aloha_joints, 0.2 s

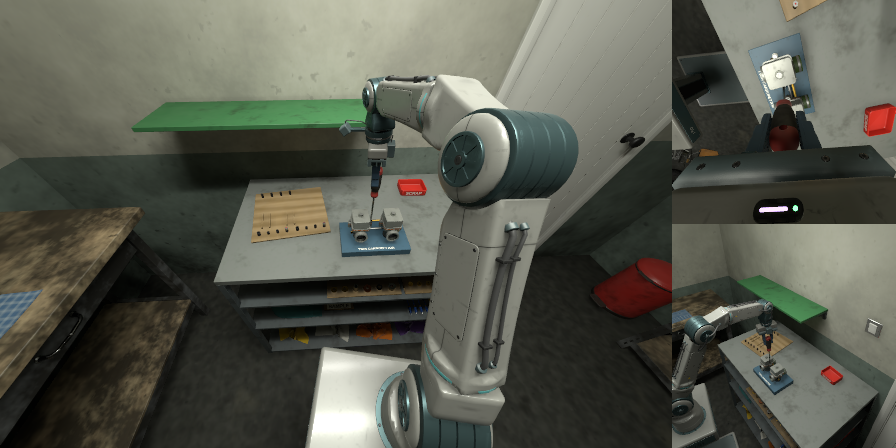R joints -1 24 20 80 -11 80 112, 573 120 287, 0 -6 -100, 100 -1 0, 31. Torso joints 510. Camera 3 161 672, 69 9 -72, 13 -99 0
[-0.013, 0.410, 0.344, 1.390, -0.194, 1.390, 1.951, 0.28, 0.510]

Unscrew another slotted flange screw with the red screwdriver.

[0.081, 0.399, 0.466, 1.429, -0.237, 1.354, 1.485, 0.21, 0.509]
